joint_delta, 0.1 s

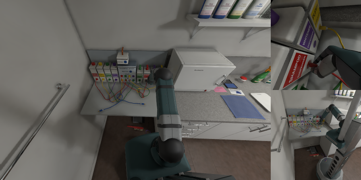R joints 10 61 79 8 116, 773 -103 901, 74 42 -53, -10 -71 -70, 1, tips 13 36 123, 16 59 125, 7 45 63. Torso joints 712. Base. Head -10 49. Camera 15 160 1661, 64 -11 -76, -17 -99 0

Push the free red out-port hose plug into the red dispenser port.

R500502493499500499t507537480i509459475m500500500 B500500500 E499500
